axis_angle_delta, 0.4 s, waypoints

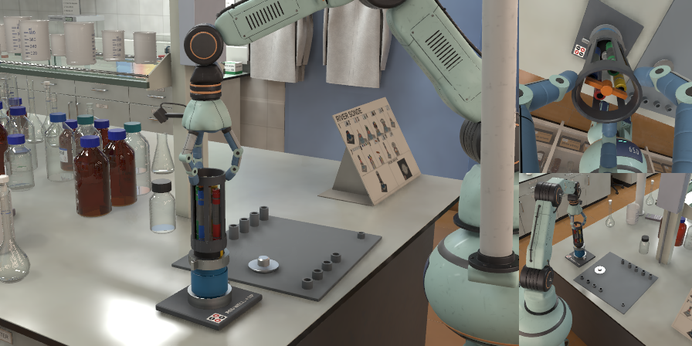R 462 302 1089, -1 -1 -100, -7 -100 1, 64, tips 0 -39 146, 38 18 146, -31 24 146. Base. Camera -303 1311 1446, 52 -81 -27, -84 -54 1

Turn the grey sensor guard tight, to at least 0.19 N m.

position: 0.2 0.1 0.1; rotation: -0.26 -0.02 -0.97 2.9; gripper: 4.9; thumb: 0.0 1.4 -0.4; index: -2.5 -0.6 -0.6; middle: 1.6 -1.8 -0.7
base: 0.0 0.0 0.0
